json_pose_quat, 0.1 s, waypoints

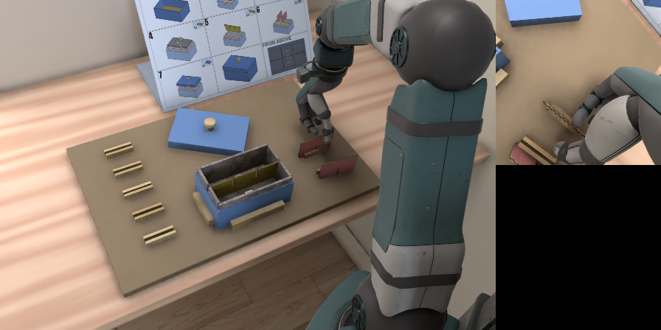R 318 -331 63, -52 31 -80, 69 -40 -60, 13, tips 16 20 124, 19 52 108, 6 43 75. Base. Camera 117 355 777, 30 -57 -76, -85 -52 6
{"arm": {"position": [0.318, -0.331, 0.063], "rotation": [0.276, -0.823, -0.471, 0.158], "gripper": 0.013, "thumb": [0.016, 0.020, 0.124], "index": [0.019, 0.052, 0.108], "middle": [0.006, 0.043, 0.075]}, "base": [0.000, 0.000, 0.000]}

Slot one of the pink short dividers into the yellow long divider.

{"arm": {"position": [0.318, -0.331, 0.053], "rotation": [0.275, -0.823, -0.471, 0.159], "index": [0.019, 0.052, 0.109]}, "base": [0.000, 0.000, 0.001]}
